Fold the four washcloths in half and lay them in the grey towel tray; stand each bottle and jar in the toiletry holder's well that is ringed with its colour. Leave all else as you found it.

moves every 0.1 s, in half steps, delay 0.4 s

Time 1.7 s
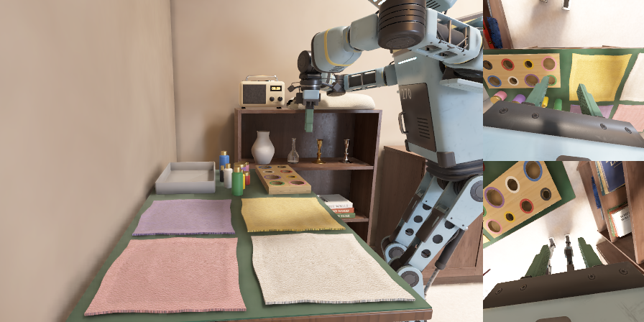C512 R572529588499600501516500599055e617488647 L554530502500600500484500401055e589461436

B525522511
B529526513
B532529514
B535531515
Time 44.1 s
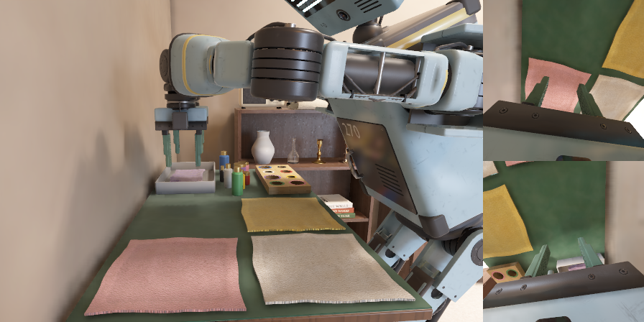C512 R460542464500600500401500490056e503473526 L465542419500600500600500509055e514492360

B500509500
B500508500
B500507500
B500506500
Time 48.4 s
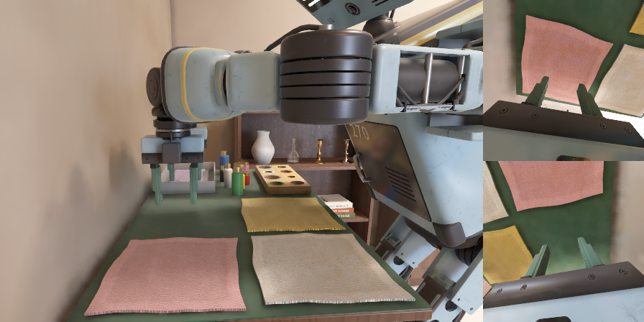C512 R463556432501600501400501491056e500483494 L467556386500600500600500509055e522499333

R504540441e513532436 L502540442
R503544450e514534444 L501544451
R501548461498502501500e513536453 L501550461
R499550475 L499552475
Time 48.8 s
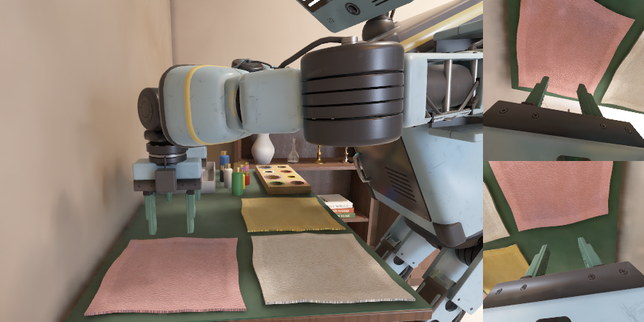C512 R463564419500600500400500491056e502491481 L467564373500600500600500509055e527503325

R500548487 L500548487
R501544496 L501544496
R499534498 L500534500
R500520500 L500518500
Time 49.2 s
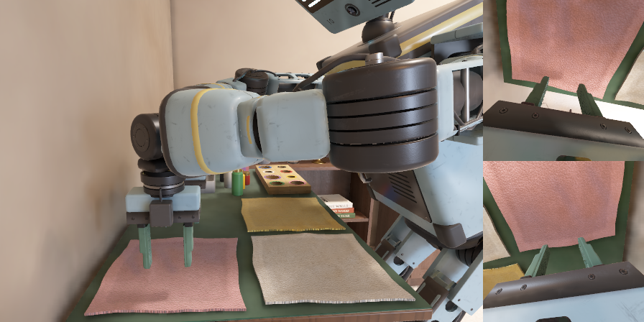C512 R464574409500600500400500492056e505499470 L468574363500600500600500508055e531508322

hold
hold
hold
L500502500
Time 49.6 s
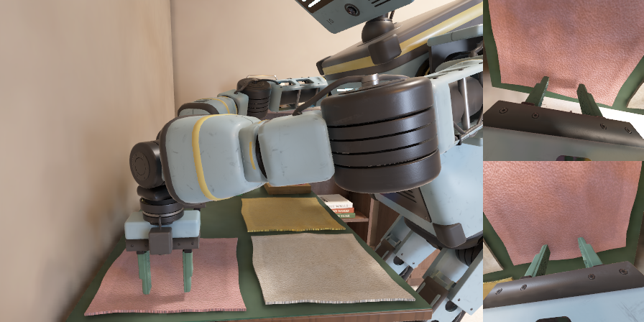C512 R464583408500600500400500492056e506504468 L468583362500600500600500508055e531511322

R500504500 L500504500
R500506500 L500506500
R500506500 L500508500
R500506500 L500508500
R500506500 L500506500
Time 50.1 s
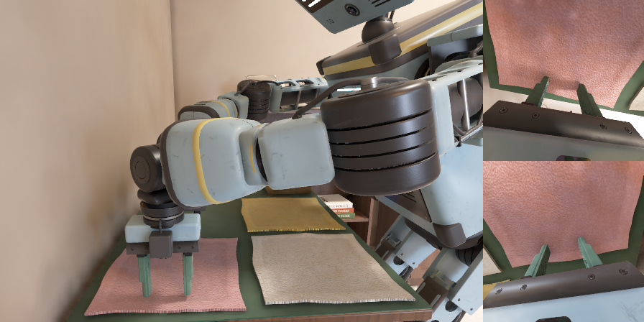C512 R464583408500600500400500492056e506505468 L468583362500600500600500508055e531512322

R500506500500500500494 L500506500500500500494
R500506500 L500506500
R500508500 L500506500
R500508500 L500508500
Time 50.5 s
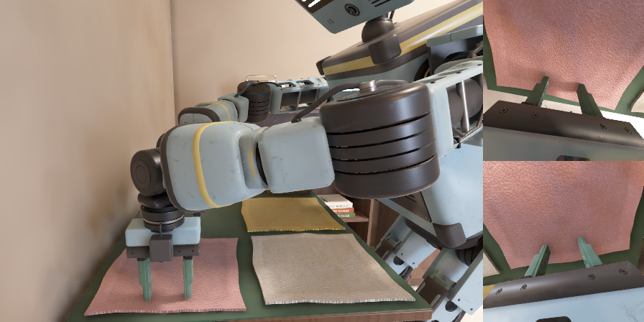C512 R464585408500600500400500492056e506506468 L468585362500600500600500508055e531512323

R500508500500500500493 L500508500500500500492
hold
hold
hold
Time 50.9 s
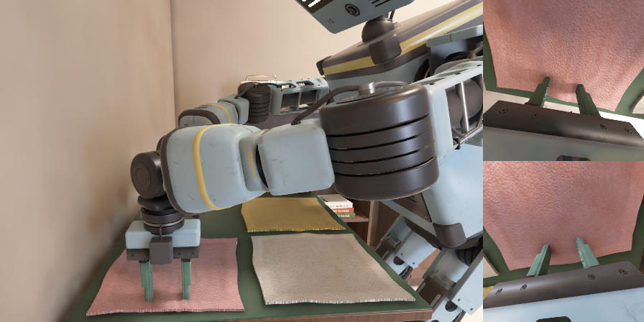C512 R464586408500600500400500492050e506506468 L468586362500600500600500508049e531513323

R500506500500500500494 L500508500500500500495
hold
R497506499 L500506500
hold
R498506501500500500494 L500508500499500498494
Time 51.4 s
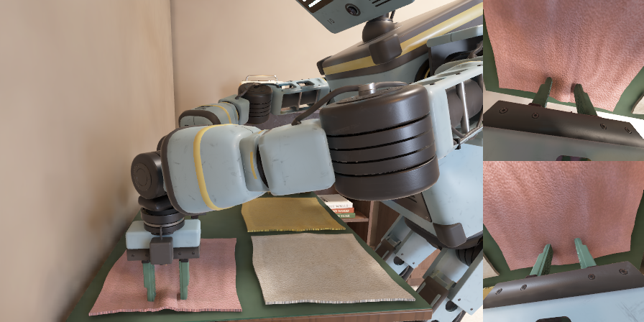C512 R464586408500600500400500492038e506506468 L468586362500600500600500508038e531513323

hold
hold
L500506500
R498506501500500500494 L500506500500500500494
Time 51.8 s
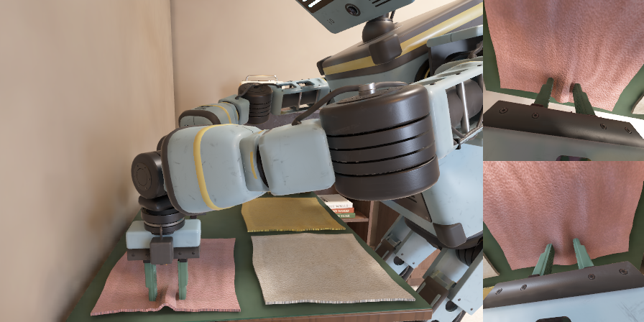C512 R464586408500600500400500492032e506506468 L468586362499600500600501508032e530513323

L500508500
hold
hold
R498508501502500499494 L500508500500500500494
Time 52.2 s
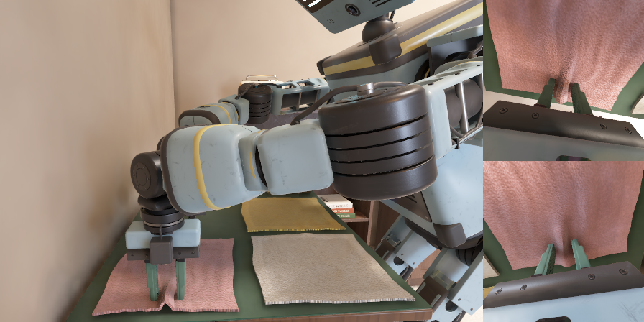C512 R464586408500600499400500492027e506506468 L467586362500600500600500509026e530513323

hold
R500506500
hold
R500508500500498500494 L500506500502500499494
hold
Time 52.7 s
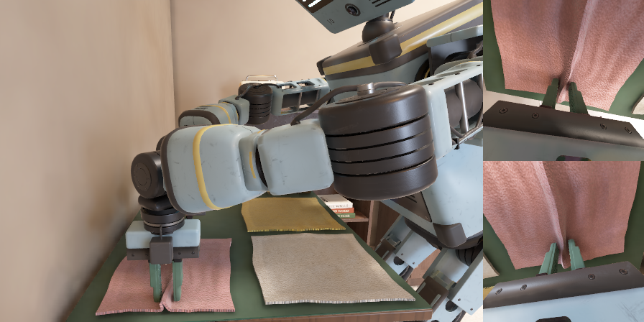C512 R464586408500600500400500492021e507507467 L467586362499600500600501509021e530513323

R500506500500500500500 L500508500
hold
R498508501500500500495 L500508500499500498494
hold
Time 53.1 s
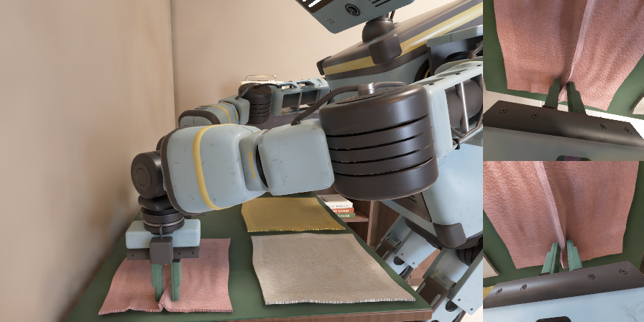C512 R464586408500600500400500491016e506507467 L467586362499600500600500509016e531513323

hold
L500508500500500500500
R500506500500500500496 L500508500500500500496
hold
hold
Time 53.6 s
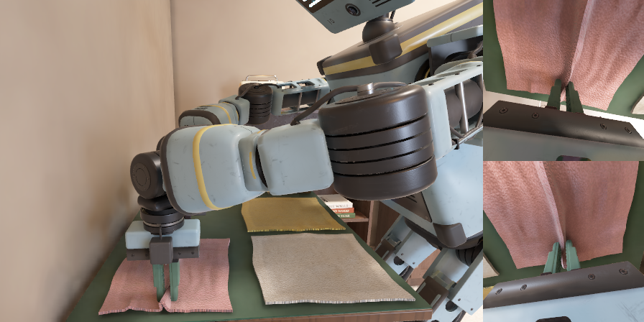C512 R464586408500600500400500492011e506507467 L467586362500600500600500509011e530513323

R500508500
L502506499
L502508499
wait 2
R498506501
hold
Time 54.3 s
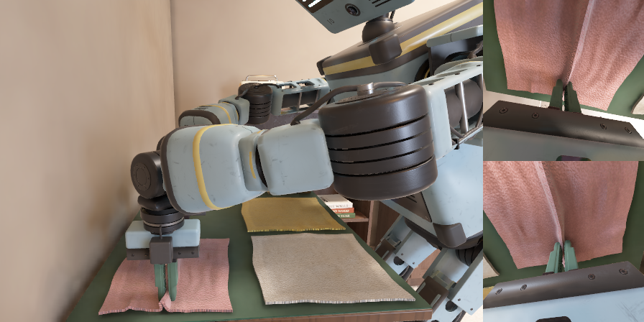C512 R464586408500600500400500492006e506507467 L467586362500600500600500509006e530513323

R500508500
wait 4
R500506500
hold
hold
hold
R500508500
hold
hold
L502510499
R500506500
L502508499
R500508500
hold
hold
hold
R500506500
hold
R500508500
hold
hold
hold
R500506500
hold
R500508500
hold
hold
hold
R500506500
hold
R500508500
hold
hold
hold
R500506500
hold
R500508500
hold
hold
hold
R500506500
L502510499
R500508500
hold
hold
R500498500 L502498499
R500486500 L502488499
R500472500 L500474500
R500460500 L500460500
R501454502 L500452500
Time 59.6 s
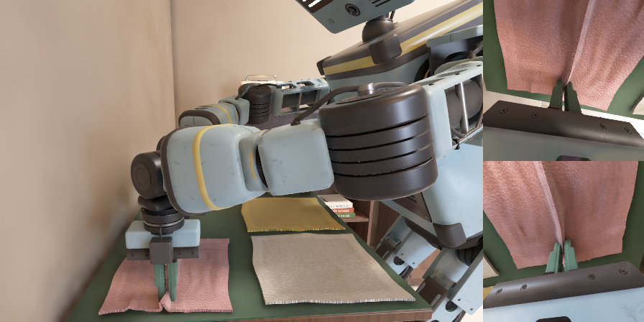C512 R464585408500600500400500492006e506506468 L467585362500600500600500509005e531513323

R501450502 L502450499
R500448500 L500448500
R500448500e498464505 L500448500
R500448500 L501448502
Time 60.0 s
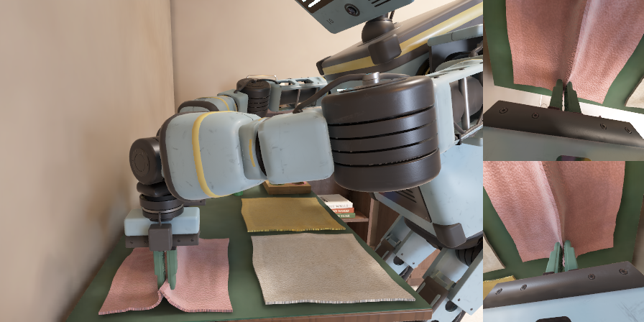C512 R464578408500600500400500492006e505502470 L468578362500600500600500509005e531509322

R500448500 L501448502
R500450500 L500448500499500498500
R501452502 L501450502
R501456508 L500456511
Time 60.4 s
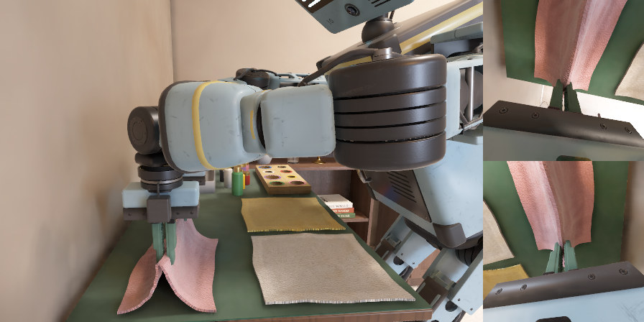C512 R464566408500600500400500491006e504494471 L468566362500600500600500509005e531504320

R499462520502500499500 L499462520
R496468531e495470527 L498468530
R496476537 L497476539
R497480544 L497480546
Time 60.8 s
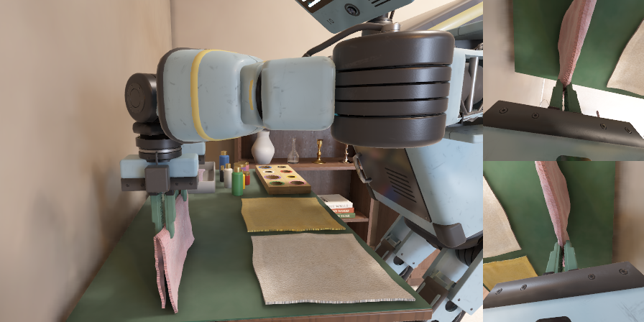C512 R464555409500600500400500491006e504488474 L468555363500600500600500509005e531500321

R496484548 L497482550
R495484551 L497484550
R497484550 L496486548
R497484550 L497484550e480486533
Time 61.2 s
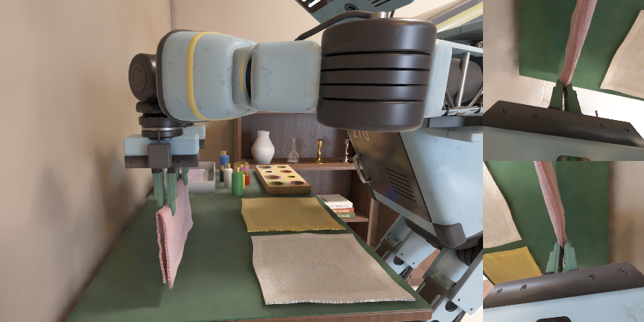C512 R463549417500600500400500491006e502483481 L467549371500600500600500509005e527497325

R497484550 L497482550e482484532
R497484550 L497484550
R496484548e503482544 L496486548
R495484544 L495484546
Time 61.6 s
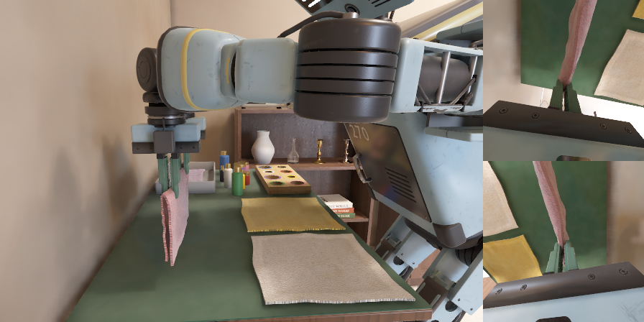C512 R462546427500600500400500491006e501480493 L466546382501600500600500509005e523495332

R497486539 L498486541
R499492532 L499490532
R498490524 L498490524
R498496513 L498496513
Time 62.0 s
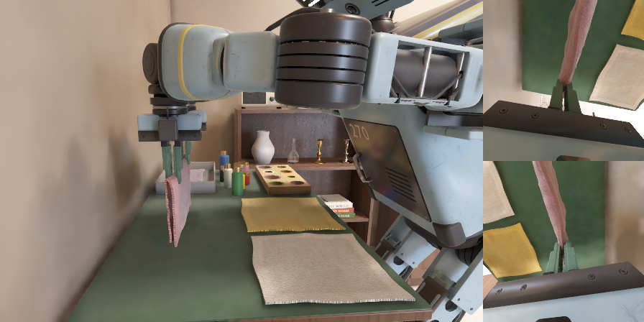C512 R461542438499600500400499491006e502476502 L465542393500600500600500509005e519492339

hold
R500500500
hold
hold
